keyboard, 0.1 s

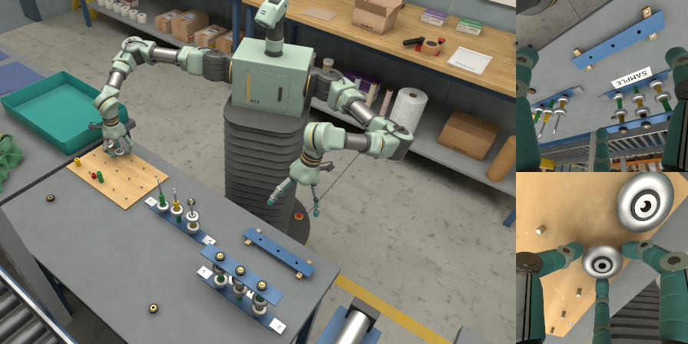R -526 1117 1225, 0 100 0, 60 0 80, 51, tips 0 -33 146, 29 17 146, -29 17 146. L 156 904 803, -19 98 -8, 80 11 -60, 142, tips 0 82 147, 71 -41 147, -71 -41 147. Base. Camera 1136, 3 70 71, 100 -5 0

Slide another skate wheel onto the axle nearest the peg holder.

R> x8 thumb 0 2 0 index -2 -1 0 middle 1 -1 0
